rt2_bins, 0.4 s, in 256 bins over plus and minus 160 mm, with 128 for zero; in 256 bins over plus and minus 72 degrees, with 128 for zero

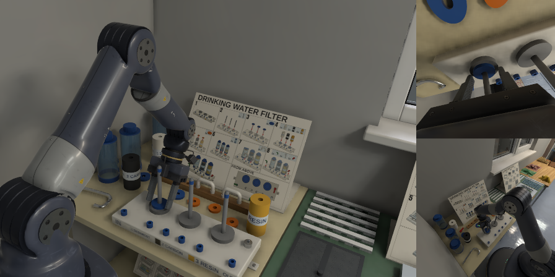R 439 9 58, -47 0 -88, 0 -100 0, 58. Base. Camera -217 -490 686, 79 42 -45, 50 -87 6

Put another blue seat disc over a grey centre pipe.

0 132 128 137 128 128 129 122 128 128 128
